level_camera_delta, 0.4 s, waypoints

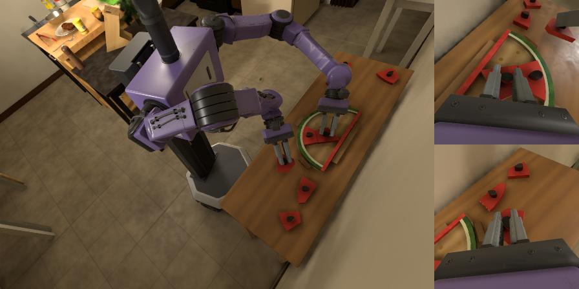R 93 706 331, 18 60 -78, -98 1 -21, 17. L 263 734 442, -28 55 -79, -94 0 33, 24. Base. Camera 773, -18 84 51, 98 21 0

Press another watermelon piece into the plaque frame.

R536487517500458500483 L502489505502498500528 B500500500
